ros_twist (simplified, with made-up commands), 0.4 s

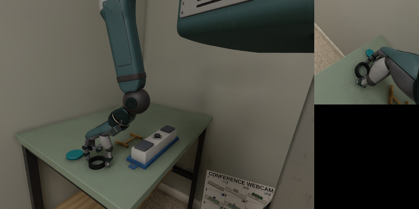R 350 282 818, -4 5 -100, 80 60 0, 39, tips 15 10 125, 15 84 126, 6 43 75. Base. Camera -107 387 1133, 79 -55 -26, -55 -83 8

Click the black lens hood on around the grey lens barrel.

twist: {linear: {x: 0.000, y: 0.000, z: 0.000}, angular: {x: 0.00, y: 0.00, z: 0.00}}
gripper: {position: 0.030}
thumb: {thumb_x: 0.000, thumb_y: 0.003, thumb_z: -0.001}
index: {index_x: 0.000, index_y: -0.011, index_z: -0.001}
middle: {middle_x: 0.000, middle_y: 0.000, middle_z: 0.000}
cmd_vel: {linear: {x: 0.000, y: 0.000}, angular: {z: 0.000}}
